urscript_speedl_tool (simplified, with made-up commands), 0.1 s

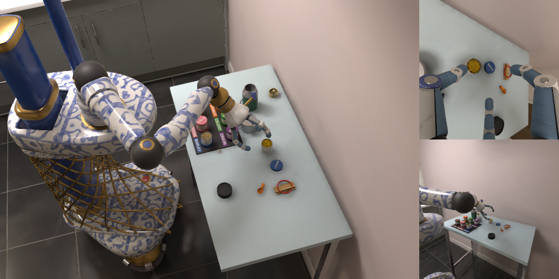R 90 1295 961, 64 70 -31, -12 -32 -94, 87, tips 0 -52 146, 44 26 146, -44 26 146. Camera 2139, -5 80 59, 100 6 0

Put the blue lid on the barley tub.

speedl(in_tool([0.050, 0.044, 0.127, -0.60, -0.40, 0.58]), a=5)
rq_move(99)
set_thumb([0.000, 0.000, 0.000])
set_index([0.000, 0.000, 0.000])
set_middle([0.000, 0.000, 0.000])
